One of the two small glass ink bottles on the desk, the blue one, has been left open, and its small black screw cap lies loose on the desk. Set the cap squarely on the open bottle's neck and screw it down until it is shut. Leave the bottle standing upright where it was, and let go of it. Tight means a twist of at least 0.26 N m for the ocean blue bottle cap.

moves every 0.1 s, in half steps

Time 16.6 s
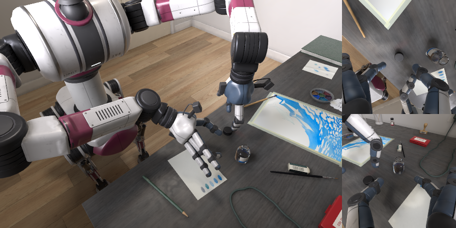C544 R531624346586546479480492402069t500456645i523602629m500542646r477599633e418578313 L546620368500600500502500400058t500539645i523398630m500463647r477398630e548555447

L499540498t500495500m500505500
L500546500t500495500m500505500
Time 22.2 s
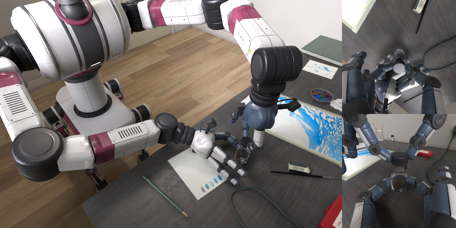C544 R548631343595523477478491403030t500475644i523590639m500524646r477590639e425598321 L551615342500600500502500400023t500522644i523422645m500481646r477422645e537556420

L503506501
L500510500
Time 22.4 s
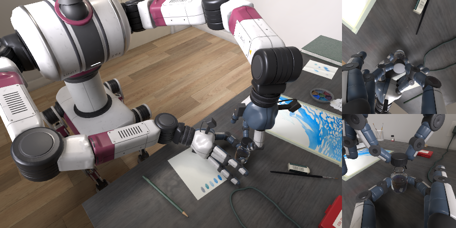C544 R548631343595523477478491403030t500475644i523585643m500524646r477588641e425598321 L551616342500600500502500400023t500522644i523422645m500481646r477422645e537556420

L500512500
L500512500
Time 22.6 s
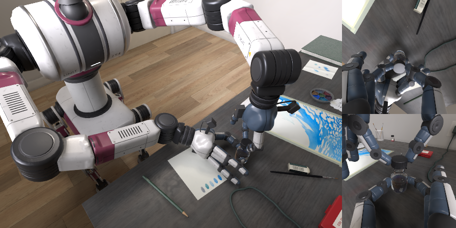C544 R548631343595523477478491403030t500475644i523584643m500524646r477587641e425598321 L551617342500600500502500400023t500522644i523422645m500481646r477422645e538557420

L500512500
L500510500
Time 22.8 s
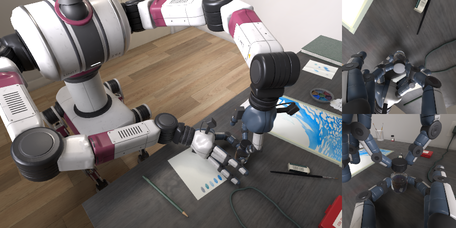C544 R548631343595523477478491403030t500475644i523584643m500524646r477587641e425598321 L551619342500600500502500400023t500522644i523422645m500481646r477422645e538558420

L500510500
L500510500
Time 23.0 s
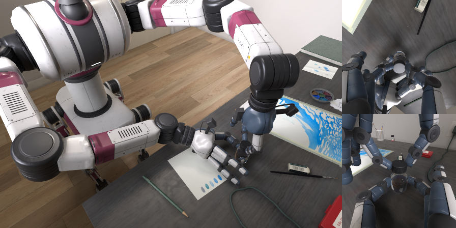C544 R548631343595523477478491403030t500475644i523584643m500524646r477587641e425598321 L551620342500600500502500400023t500522644i523422645m500481646r477422645e538558420

L500512500
L500512500
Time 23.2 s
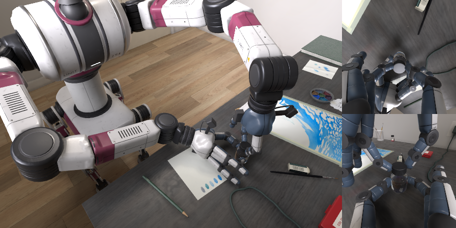C544 R548631343595523477478491403030t500475644i523584643m500524646r477587641e425598321 L551621342500600500502500400023t500522644i523422645m500481646r477422645e538559420

L500512500
L500510500
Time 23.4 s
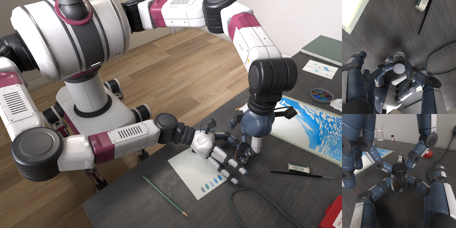C544 R548631343595523477478491403030t500475644i523584643m500524646r477587641e425598321 L551622342500600500502500400023t500522644i523422645m500481646r477422645e538559420

L500500500
hold
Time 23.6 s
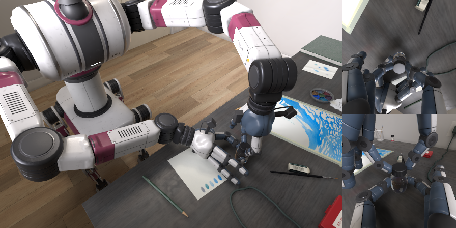C544 R548631343595523477478491403030t500475644i523584643m500524646r477587641e425598321 L551622342500600500502500400023t500522644i523422645m500481646r477422645e538559420

hold
hold
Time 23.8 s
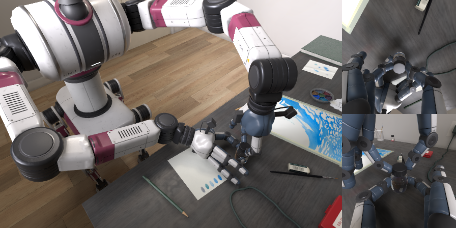C544 R548631343595523477478491403030t500475644i523584643m500524646r477587641e425598321 L551622342500600500502500400023t500522644i523422645m500481646r477422645e538559420

hold
hold
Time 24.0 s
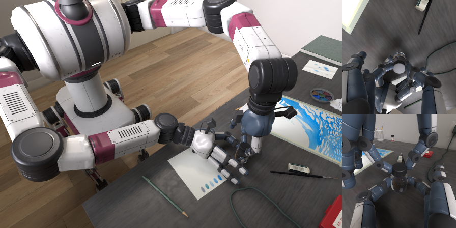C544 R548631343595523477478491403030t500475644i523584643m500524646r477587641e425598321 L551622342500600500502500400023t500522644i523422645m500481646r477422645e538559420

L501502502500504500500
L501502502500526500500
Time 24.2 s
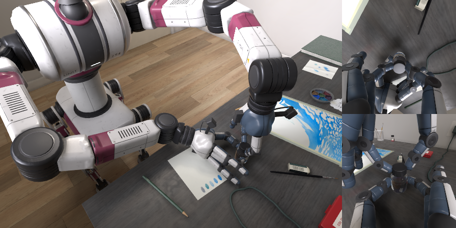C544 R548631343595523477478491403030t500475644i523584643m500524646r477587641e425598321 L551622342500600500500500400023t500522644i523422645m500481646r477422645e538559420

L502504499500552500500
L502504499500580500500
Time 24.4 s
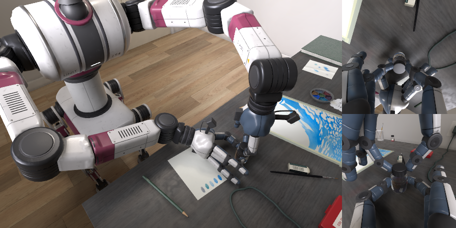C544 R548631343595523477478491403030t500475644i523584643m500524646r477587641e425598321 L551622342500600500475500403023t500522644i523422645m500481646r477422645e538559420

L502504499500598500500
L502504499502606499500
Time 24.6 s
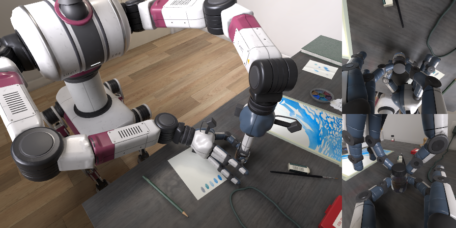C544 R548631343595523477478491403030t500475644i523584643m500523646r477587641e425598321 L551622342500600500442500419023t500522644i523422645m500482646r477422645e538560420

L502504499502608499500
L500504500500610500500
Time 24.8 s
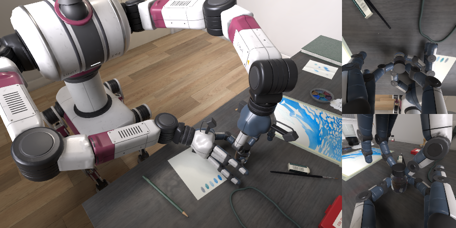C544 R548631343595523477478491403030t500475644i523584643m500523646r477587641e425598321 L551622341500600500415500448023t500522644i523422645m500482646r477422645e538561420

L500504500500610500500m500521492
L502504499502608499500
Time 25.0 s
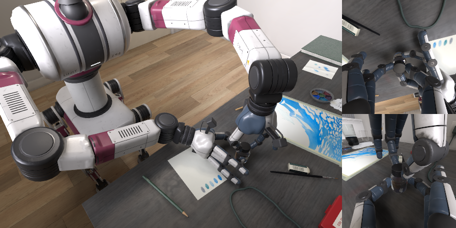C544 R548631343595523477478491403030t500475644i523584643m500523646r477587641e425598321 L551622341500600500401500485023t500522644i523422645m500482646r477422645e538562420

L502504499502608499500
L501504502500608500500
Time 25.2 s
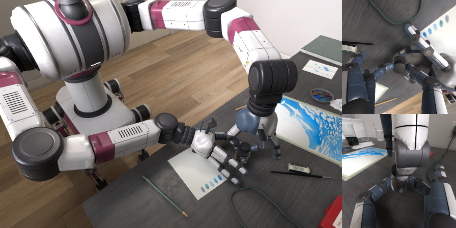C544 R548631343595523477478491403030t500475644i523584643m500523646r477587641e425598321 L551622341500600500403500524023t500522644i523422645m500482646r477422645e538562419

L501504502500608500500
L501504502500608500500
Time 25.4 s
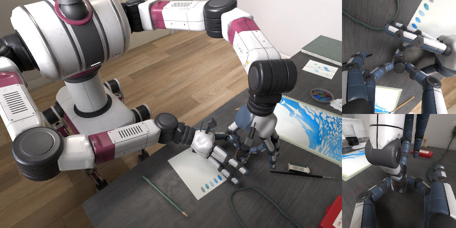C544 R548631343595523477478491403030t500475644i523584643m500523646r477587641e425598321 L551622341500600500414500552023t500522644i523422645m500481646r477422645e539563420

L500504500502602499500
L503504501502566499500
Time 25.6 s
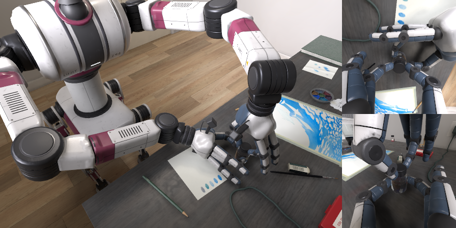C544 R548631343595523477478491403030t500475644i523584643m500523646r477587641e425598321 L550622341500600500445500583023t500522644i523422645m500481646r477422645e539564420

hold
L503504501500504500500
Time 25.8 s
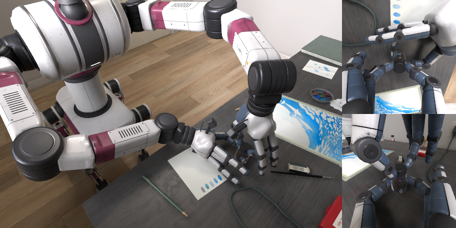C544 R548631343595523477478491403030t500475644i523584643m500523646r477587641e425598321 L550622341500600501449500586023t500522644i523422645m500481646r477422645e538564420

hold
hold
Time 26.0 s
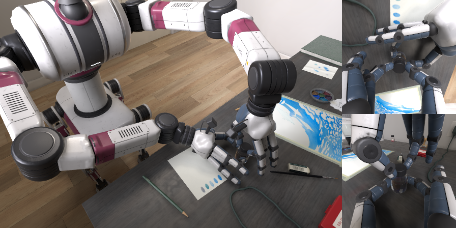C544 R548631343595523477478491403030t500475644i523584643m500523646r477587641e425598321 L550622341500600500449500586023t500522644i523422645m500481646r477422645e539564420

L500500500
hold
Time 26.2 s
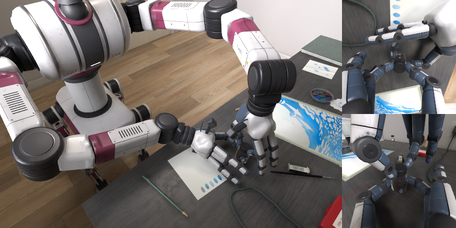C544 R548631343595523477478491403030t500475644i523584643m500523646r477587641e425598321 L550622341500600501449500586023t500522644i523422645m500481646r477422645e539564420

hold
hold
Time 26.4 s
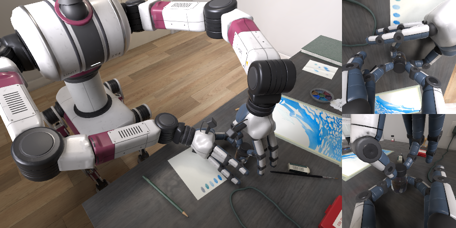C544 R548631343595523477478491403030t500475644i523584643m500523646r477587641e425598321 L550622341500600501449500586023t500522644i523422645m500481646r477422645e538564420

L500500500
hold
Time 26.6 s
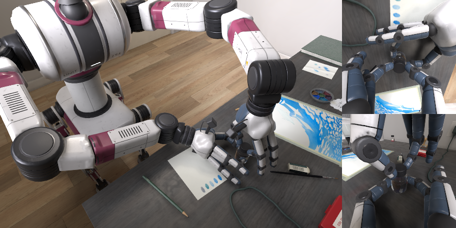C544 R548631343595523477478491403030t500475644i523584643m500523646r477587641e425598321 L550622341500600501449500586023t500522644i523422645m500481646r477422645e539564420

hold
hold
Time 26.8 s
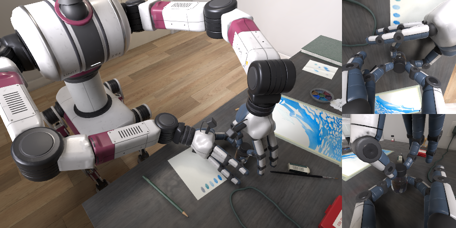C544 R548631343595523477478491403030t500475644i523584643m500523646r477587641e425598321 L550622341500600501449500586023t500522644i523422645m500481646r477422645e539563420

L503504501500494500500t500490497m500515495
L504506500500486500500t500497499m500505499
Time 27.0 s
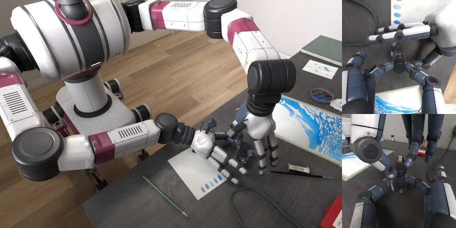C544 R548631343595523477478491403030t500475644i523584643m500523646r477587641e425598321 L550622341500600500446500584024t500522644i523422645m500481646r477422645e539564420

L504506500500482500500t500501500m500499500
L503504501500474500500t500502500m500498500
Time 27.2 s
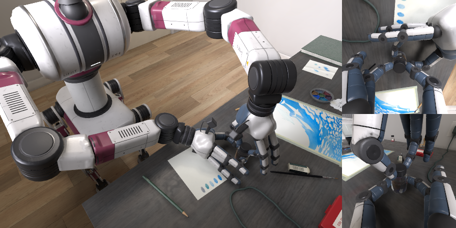C544 R548631343595523477478491403030t500475644i523584643m500523646r477587641e425598321 L551622341500600500440500580026t500524645i523422645m500480647r477422645e538564420

L503504501500440500500t500503500m500497500
L502504499500406500500t500504500i500498499m500495500r500498499
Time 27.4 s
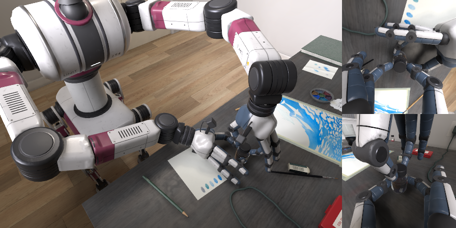C544 R548631342595523477478491403030t500476644i523584643m500524646r477587641e425598321 L551622341500600501421500562030t500526645i523422645m500478647r477422645e539563420

L502502499500392500500t500506500i500488494m500494500r500487493
L502500499500390500500t500506500i500486492m500495500r500484491
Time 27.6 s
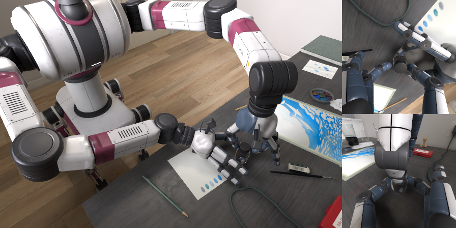C544 R548631342595523477478491403030t500475644i523584643m500524646r477587641e425598321 L551623341500600501403500526037t500529645i523416642m500475647r477416642e538563420

L501500502499388498500t500503500i500483490r500485491
L501500502499386498500t500500501i500486490r500488491
